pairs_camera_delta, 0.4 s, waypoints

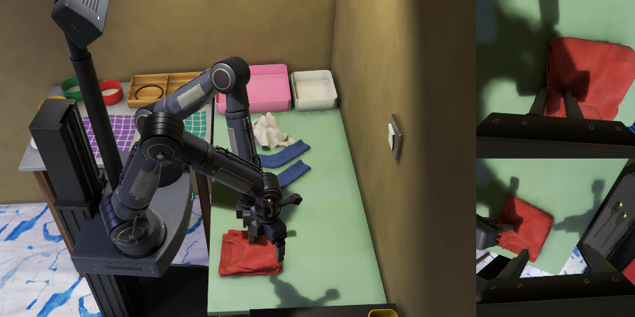R 86 242 1488, 6 74 67, 52 56 -65, 99. L 44 248 1713, 5 86 50, -2 50 -86, 30. Base. Camera 1368, -6 -73 -68

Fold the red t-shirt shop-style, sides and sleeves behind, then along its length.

R: position x=+0 y=+0 z=+0 | L: position x=+0 y=+4 z=-2 rotation rx=-4.4 ry=+0.3 rz=+0.1 grip=-7 | base forward=+0 left=+0 turn_left=+0.0
